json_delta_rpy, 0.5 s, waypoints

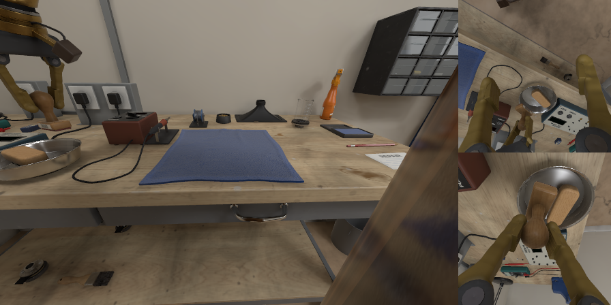R 645 -51 140, 28 11 -95, -36 93 0, 23. L 429 42 237, 0 0 -100, 0 100 0, 100. Camera 151 -68 193, 60 -66 -45, -74 -67 1

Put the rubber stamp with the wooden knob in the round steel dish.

{"right": {"position": {"x": 21.7, "y": 19.8, "z": -27.7}, "rotation": {"roll": 0.6, "pitch": -1.7, "yaw": 0.0}, "grip": 0.00}, "left": {"position": {"x": -0.1, "y": -0.2, "z": 0.2}, "rotation": {"roll": -0.1, "pitch": 0.0, "yaw": 0.0}}}
